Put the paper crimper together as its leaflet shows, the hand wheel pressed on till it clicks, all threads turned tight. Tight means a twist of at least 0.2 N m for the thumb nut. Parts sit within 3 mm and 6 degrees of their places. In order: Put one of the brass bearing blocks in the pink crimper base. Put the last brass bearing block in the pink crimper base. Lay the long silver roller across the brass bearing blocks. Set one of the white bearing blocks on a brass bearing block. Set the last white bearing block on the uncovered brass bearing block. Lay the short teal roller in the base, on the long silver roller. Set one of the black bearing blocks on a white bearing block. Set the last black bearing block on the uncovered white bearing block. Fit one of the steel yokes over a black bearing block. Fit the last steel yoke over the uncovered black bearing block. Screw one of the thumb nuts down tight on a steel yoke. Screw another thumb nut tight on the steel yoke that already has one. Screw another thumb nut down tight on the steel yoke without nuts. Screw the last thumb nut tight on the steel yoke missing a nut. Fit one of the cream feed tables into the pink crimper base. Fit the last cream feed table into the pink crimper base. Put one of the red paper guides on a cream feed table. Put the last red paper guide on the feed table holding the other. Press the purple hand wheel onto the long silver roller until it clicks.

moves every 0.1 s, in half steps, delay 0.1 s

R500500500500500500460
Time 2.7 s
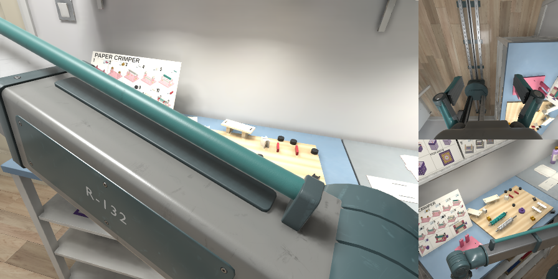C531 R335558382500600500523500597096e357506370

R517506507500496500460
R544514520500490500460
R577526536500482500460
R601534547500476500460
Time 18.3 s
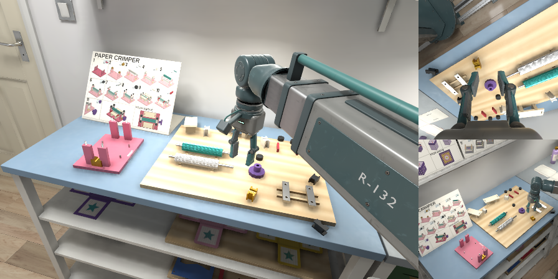C531 R529595385500600500421500562039e537539362

R554586483501470498500
R533580490500482500500
R515554495
R504528498
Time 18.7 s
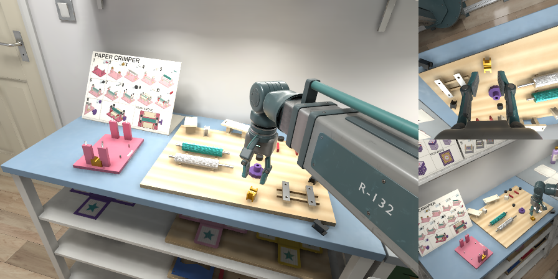C531 R538609382500600500412500548039e545550358

hold
hold
hold
R502522501
R502544501
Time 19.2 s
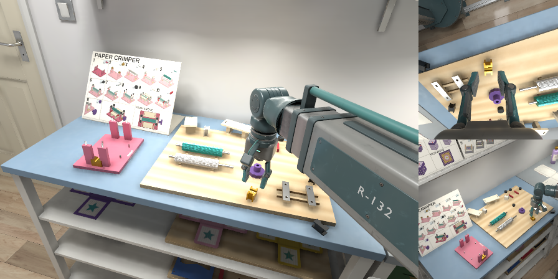C531 R538611382500600500412500547039e545553358

R502560501
R499558502
R500544500
R500526500
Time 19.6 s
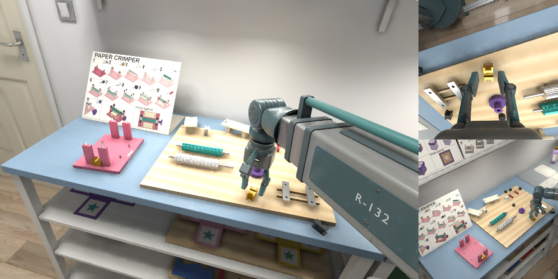C531 R538620382500600500412500547039e545561359

hold
R500504500
hold
R500500500500500500461
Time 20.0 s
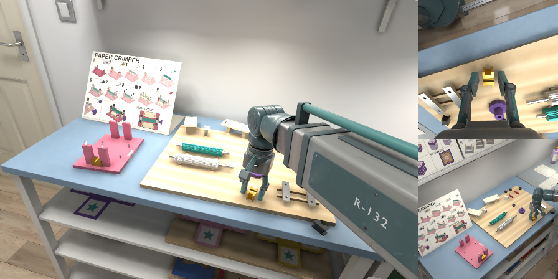C531 R538623382500600500412500547039e545562359

R500500500
hold
hold
hold
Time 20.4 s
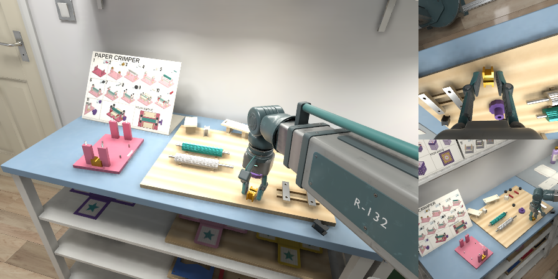C531 R538622382500600500412500547020e545562359

hold
hold
hold
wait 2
R497470501
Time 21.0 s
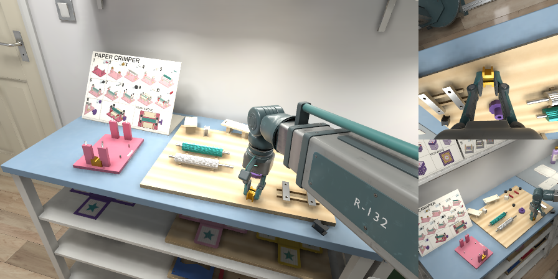C531 R538622382500600500412500547020e545562359

R491440506500502500500
R467418521500510500500
R439418539500520500500
R410438556498528499500
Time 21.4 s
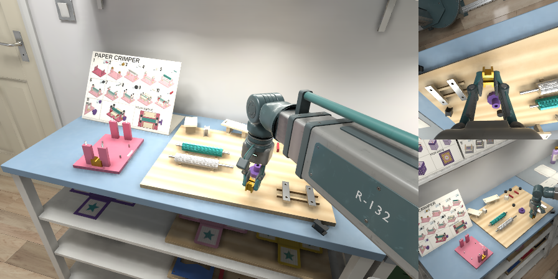C531 R534612385500600501414500552020e542553361

R394458567498532499500
R386476571500534500500
R382482573500536500500
R382484573502536501500
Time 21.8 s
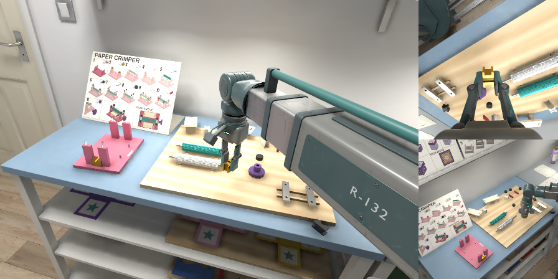C531 R516606397501600500426501567020e525548374

R382484573502536501500
R382484573502536501500
R383484572500536500500
R382484573499536502500
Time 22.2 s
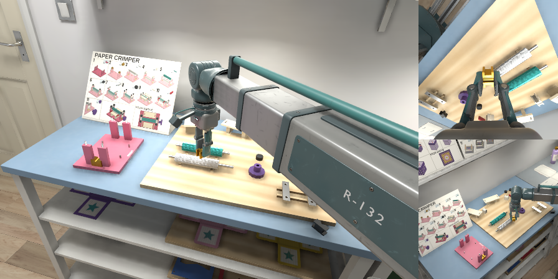C531 R497603409501600500441500581020e508546387

R382486573499536502500
R382486573502536501500
R382486573502536501500
R382484573502536501500
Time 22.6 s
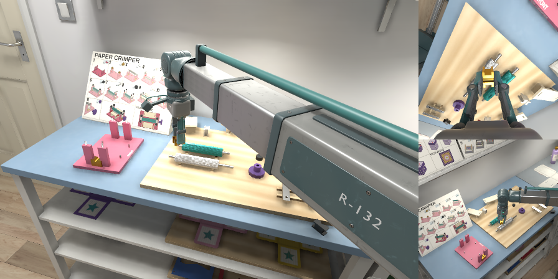C531 R477601421501600500459500591020e490544400

R382484573502536501500
R382484573500536500500
R382484573500536500500
R382484573500536500500
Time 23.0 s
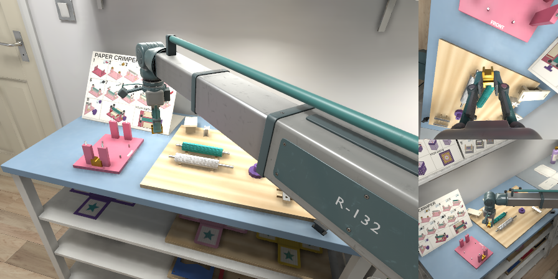C531 R458598434501600500479500598020e471542413

R383484572502536501500
R385484573502536501500
R383486572502536501500
R386498571500536500500
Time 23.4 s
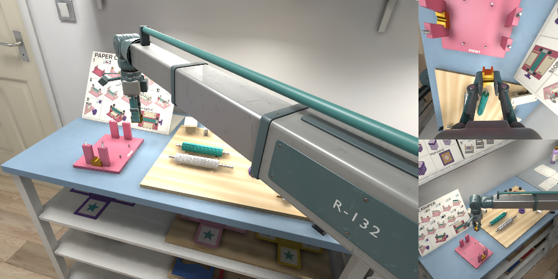C531 R438596446501600500500500600020e453540426

R397512566500532500500
R423536548499524502500
R454550530501514503500
R480542513
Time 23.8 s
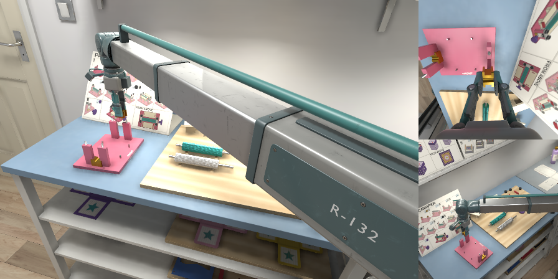C531 R424600455501600500516500599020e439544435

hold
R498508499
hold
hold
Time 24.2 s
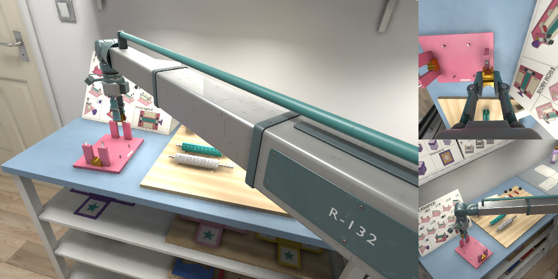C531 R423603456500600500516500599020e438546436

hold
R500500500501500498500
hold
R498504499
R498508499
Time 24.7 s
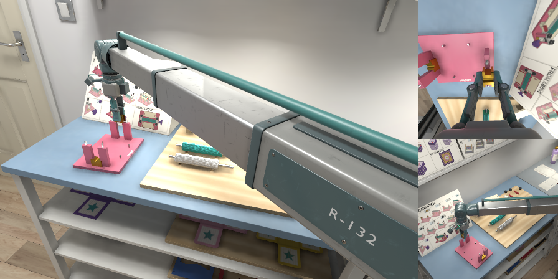C531 R423604455501600501516499599020e438547435

R500512500
hold
hold
hold
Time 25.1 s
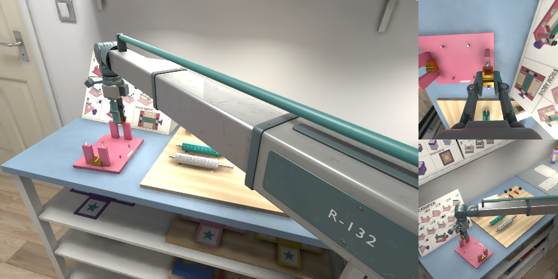C531 R423605455501600501516499599020e438548435

R500504500
R500526500
R502554501
R502576501
R502580501
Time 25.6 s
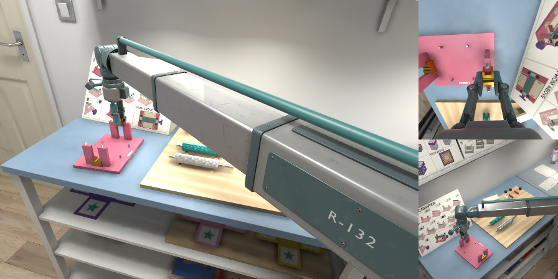C531 R423609455501600501516499599020e438551435

R502570501
R502552501
R502530501
R502514501
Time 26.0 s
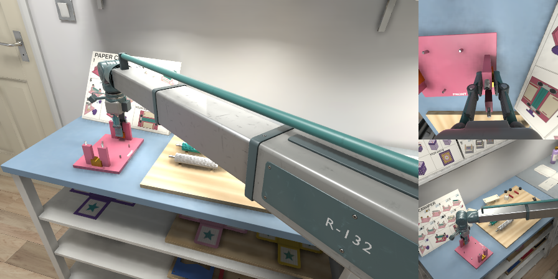C531 R423622455500600501516499599020e438563435

hold
hold
R502500501501500498513
hold
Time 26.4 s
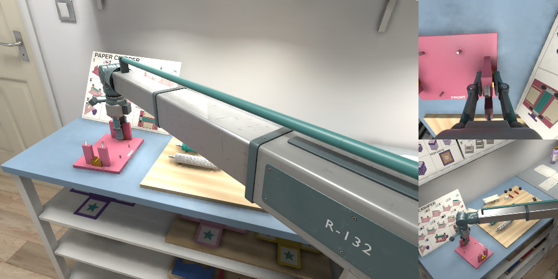C531 R423622455500600501516499599020e438564435

hold
R500500500
hold
hold
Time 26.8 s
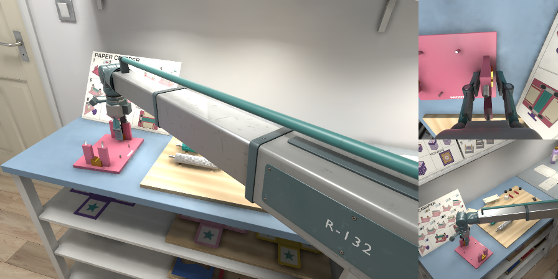C531 R423623456501600501516499599033e438564435

R500482500
R500452500
R500416500
R501388498
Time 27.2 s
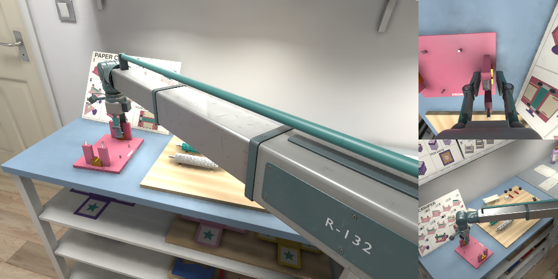C531 R423616456501600501516499599033e438558435

R515380491
R540390479
R572422464500502500518
R598466452
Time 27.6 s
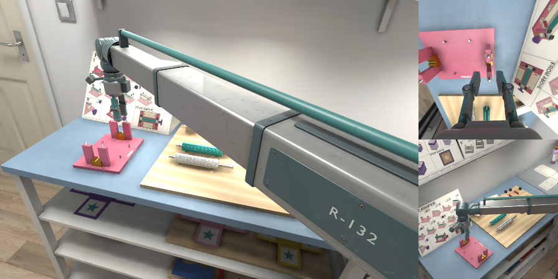C531 R427600454501600501516499599033e440545434

R614500443
R621520441499502502500
R622528439
R623528440500504500500
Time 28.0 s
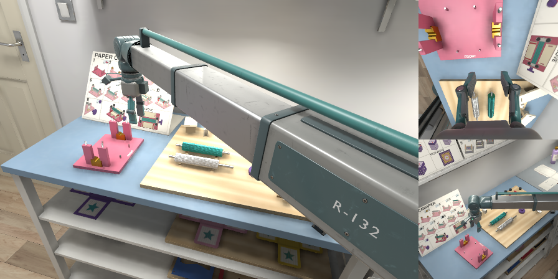C531 R448599443500600501518499598051e462543422

R622528439
R624528438498504499500
R624530438
R624530438498504499500
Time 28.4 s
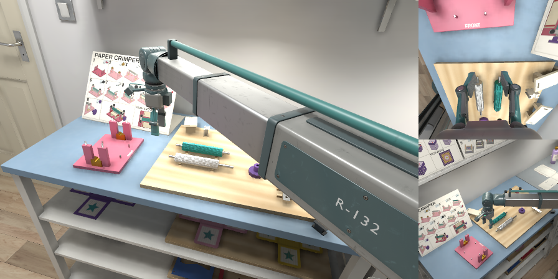C531 R468604433500600501520499598051e481547411

R622528439
R621526441
R610524446500502500500
R595522455
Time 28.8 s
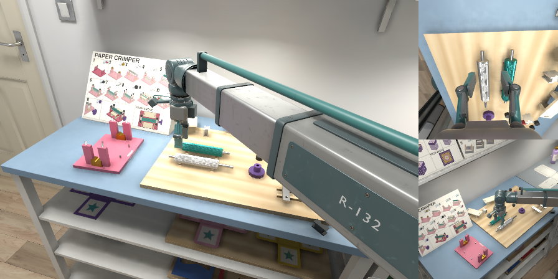C531 R488609423500600501521499598051e500551400

R567516467
R538510482
hold
hold
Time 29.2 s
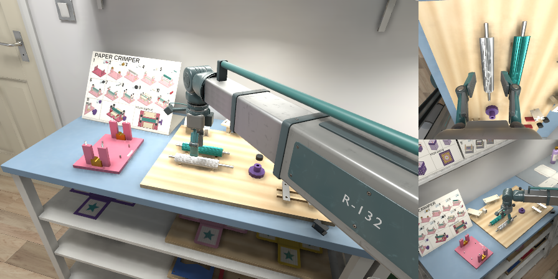C531 R497611418500600501521499598051e508553396

hold
R498522499500502500500
R498542499
R498558499
R500558500
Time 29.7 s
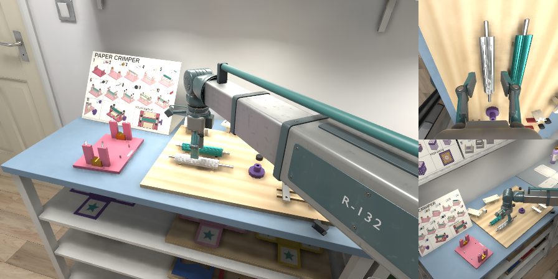C531 R497615418500600501522499598051e507557396

R500544500
R500526500
hold
hold
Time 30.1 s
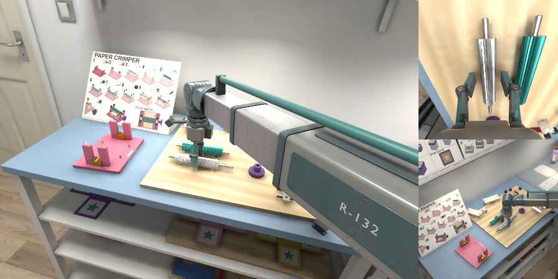C531 R497622418500600500522499597051e507562396

hold
R500500500500502500460
R500500500500502500460
R500500500500500500460
R500500500500500500460
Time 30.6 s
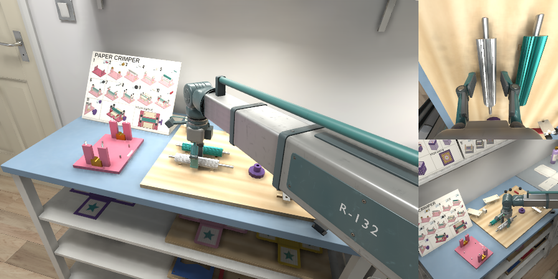C531 R497622418500600501523499597042e507562396

R500500500500500500464
hold
hold
hold
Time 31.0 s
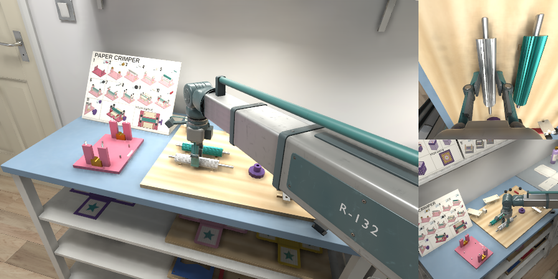C531 R497622418500600500523499597031e507562396

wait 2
R497468501500498500500
R489436502500494500500
R467414507500480500500
R446414510499466502500
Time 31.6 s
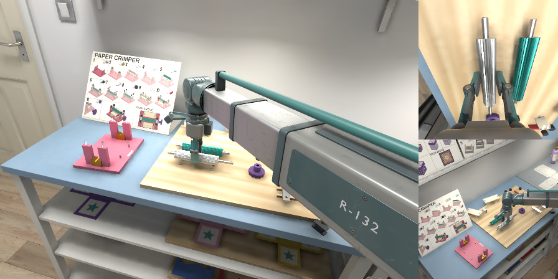C531 R495614419500600501519499598031e506556396

R428436515497456501500
R421456518497452501500
R418472515499450502500
R417480517499450502500
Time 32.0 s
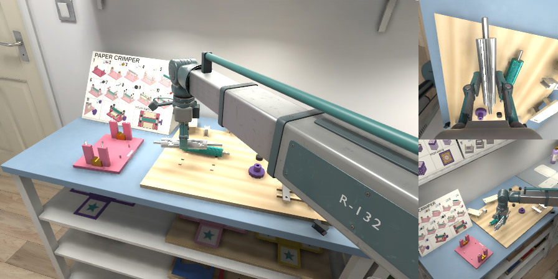C531 R484606421500600499497501600031e498549399

R418482515499450502500
R418482515499450502500
R418482515499450502500
R418482515501450503500
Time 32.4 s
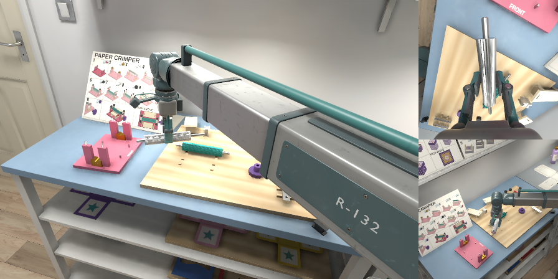C531 R469603424499600498464501593031e483546404

R417482517501452503500
R417482517499452502500
R418482515499450502500
R420482517499450502500
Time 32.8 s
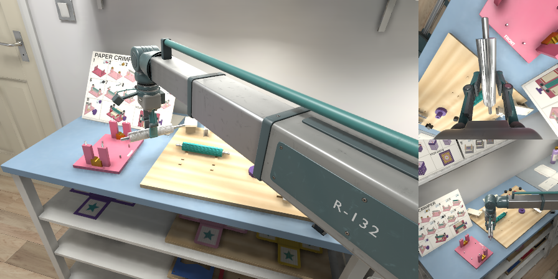C531 R455600427499600498440501580031e470544408

R418482515499450502500
R418482515499450502500
R418482515499450502500
R418482515498450503500
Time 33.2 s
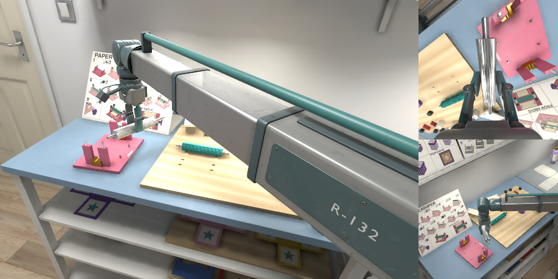C531 R441598430499600497419501559031e457541412

R417482517498452503500
R419484518499452502500
R420492517499452502500
R424506514501452503500
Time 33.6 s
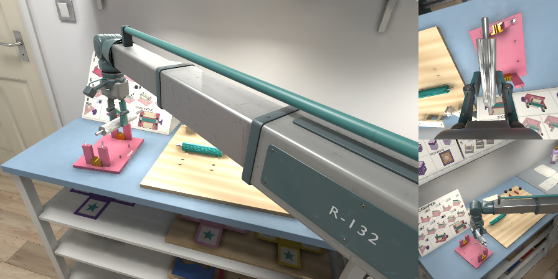C531 R428596433499600496406501534031e444539416

R442530512501464503500
R461550508499476502500
R481542504500488500500
R492524502
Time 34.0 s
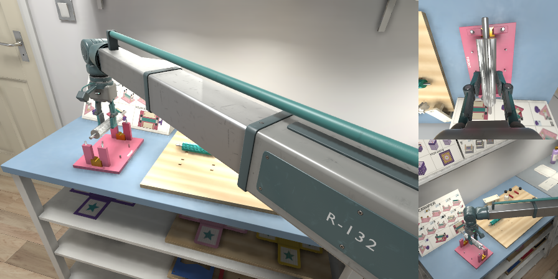C531 R420602435499600495402500517031e437545418

R498506499
hold
hold
hold
R500520500
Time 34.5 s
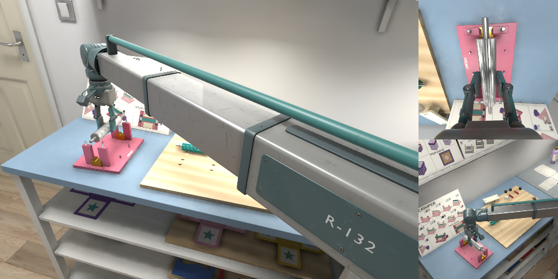C531 R419603434499600495401500517031e437546418

R501544498
R499562497
R499560497
R499540497
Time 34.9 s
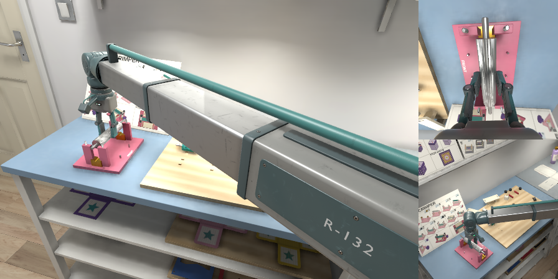C531 R419612434499600495401500517031e436554418

hold
hold
hold
R502498501499498502500
R502502501
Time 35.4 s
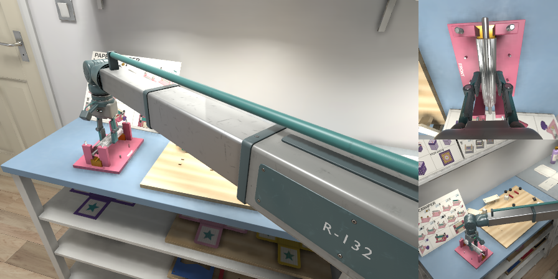C531 R419614434499600495401500517031e436556418

R501506503
R501506503
R501504503503500499500
R501506503507500500500
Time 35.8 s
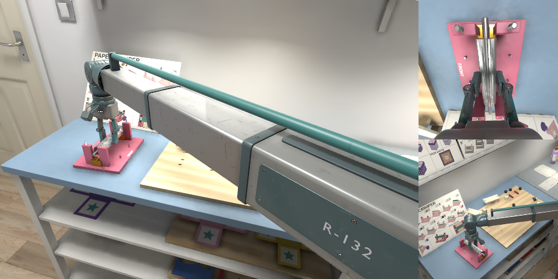C531 R419616434498600495401499516031e437557418

R500508500510500499500
R501510498508500498500
R501512498
R500512500
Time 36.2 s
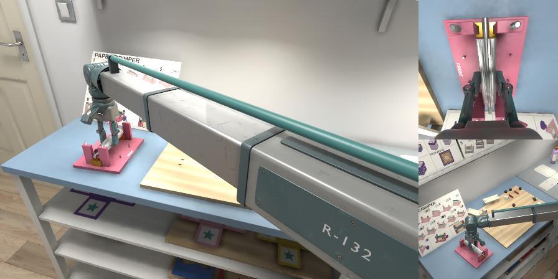C531 R420617434499600499401499516031e437559416

R500512500
R500512500
R501508498
hold
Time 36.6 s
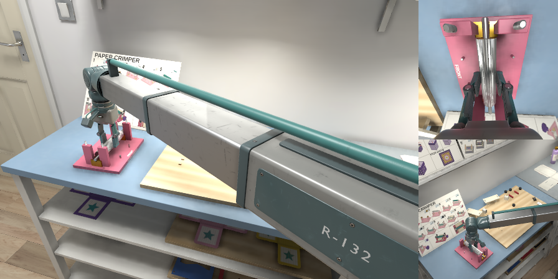C531 R420620434499600500401499516031e437561416

hold
hold
R500500500500500500512
hold
hold
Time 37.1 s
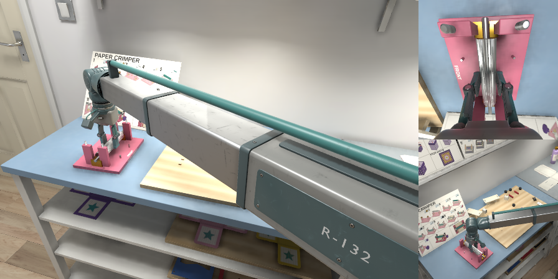C531 R420620434499600500401499516031e437561416

hold
hold
hold
R500486500
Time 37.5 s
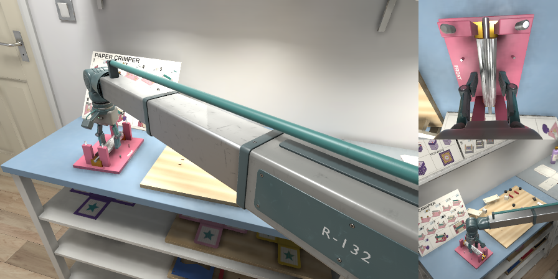C531 R420620434499600500401499516043e437561416

R500458500
R500422500
R500392500
R508378503
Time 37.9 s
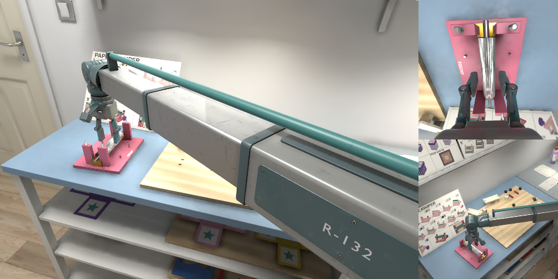C531 R420612434499600500401499516043e437556416

R527378510
R552396522500500500496
R584430536500498500500
R607462544
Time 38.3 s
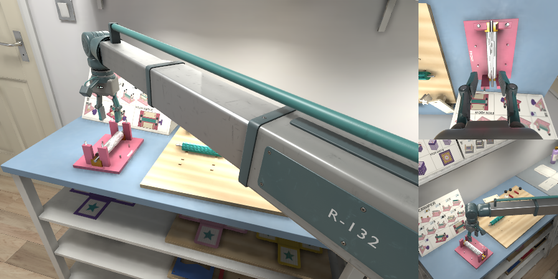C531 R427592437499600500401499516041e443536418

R622484551500496500500
R625494554
R627500555500496500500
R627500555499496497500
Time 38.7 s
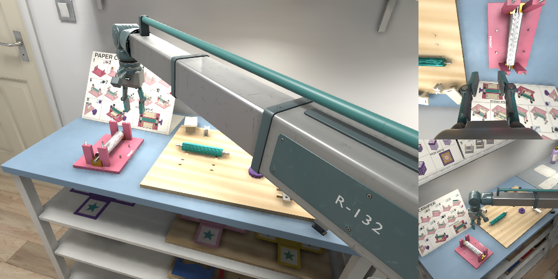C531 R447590446499600500401499514039e462534425

R627500555
R625500554501496498500
R625500554
R628502553500496500500
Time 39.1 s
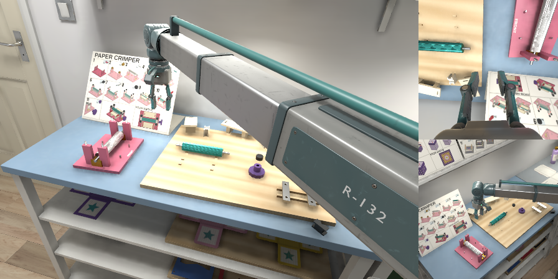C531 R468590455499600500401499511039e480534433

R628504553
R626510552
R623522553501496498500
R614542549
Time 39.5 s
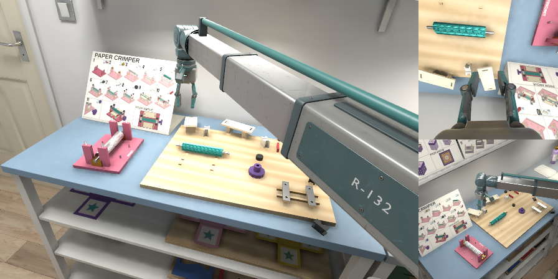C531 R489591463499600500400499510039e499536440

R598566543
R576582533
R549584520
R527568510
